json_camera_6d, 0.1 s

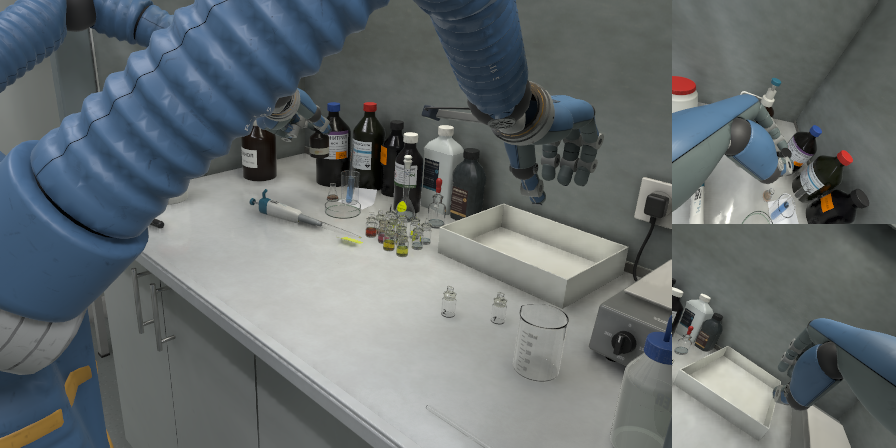R 359 -74 1100, 28 70 65, 62 -65 44, 34, tips 26 45 198, 37 105 200, 7 105 200, -22 105 194. L -47 -240 1579, 61 31 73, 70 22 -68, 6, tips 27 -54 197, 29 -99 199, 11 -72 101, -19 -69 90. Camera 595, 1 -92 -39
{"right": {"position": [0.359, -0.074, 1.100], "rotation": [-0.736, -0.277, 0.617, 0.615, -0.653, 0.441], "gripper": 0.034, "thumb": [0.026, 0.045, 0.198], "index": [0.037, 0.105, 0.200], "middle": [0.007, 0.105, 0.200], "ring": [-0.022, 0.105, 0.194]}, "left": {"position": [-0.047, -0.240, 1.579], "rotation": [0.376, -0.923, 0.084, 0.700, 0.223, -0.678], "gripper": 0.006, "thumb": [0.027, -0.054, 0.197], "index": [0.029, -0.099, 0.199], "middle": [0.011, -0.072, 0.101], "ring": [-0.019, -0.069, 0.090]}}

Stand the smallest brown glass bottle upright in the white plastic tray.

{"right": {"position": [0.361, -0.074, 1.100], "rotation": [-0.733, -0.273, 0.623, 0.617, -0.652, 0.440], "gripper": 0.034, "thumb": [0.026, 0.045, 0.198], "index": [0.037, 0.105, 0.200], "middle": [0.007, 0.105, 0.200], "ring": [-0.022, 0.105, 0.193]}, "left": {"position": [-0.047, -0.241, 1.579], "rotation": [0.376, -0.923, 0.088, 0.703, 0.222, -0.675], "gripper": 0.000, "thumb": [0.030, -0.071, 0.192], "index": [0.032, -0.081, 0.193], "middle": [0.011, -0.071, 0.102], "ring": [-0.019, -0.069, 0.090]}}
